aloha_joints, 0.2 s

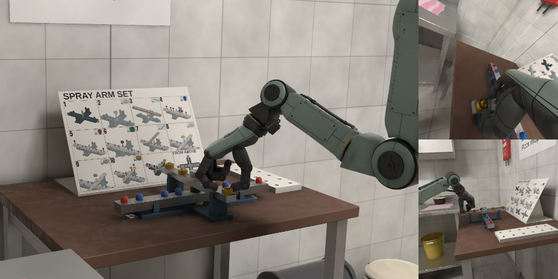R joints -13 -4 116 24 -84 -38, 465 183 74, 0 0 -100, 59 81 0, 15, tips 22 30 129, 24 77 129, 8 52 89, -14 48 79. Torso joints 753. Base. Camera -763 998 487, 83 -52 -19, -53 -85 3
[-0.219, -0.072, 2.032, 0.411, -1.462, -0.663, 0.13, 0.022, 0.030, 0.129, 0.024, 0.077, 0.129, 0.008, 0.052, 0.089, -0.014, 0.048, 0.079, 0.753, 0.000, 0.000, 0.000]

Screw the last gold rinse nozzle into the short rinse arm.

[-0.240, -0.075, 2.039, 0.404, -1.451, -0.645, 0.11, 0.023, 0.033, 0.128, 0.023, 0.079, 0.130, 0.008, 0.052, 0.089, -0.014, 0.048, 0.079, 0.753, 0.000, 0.000, -0.001]
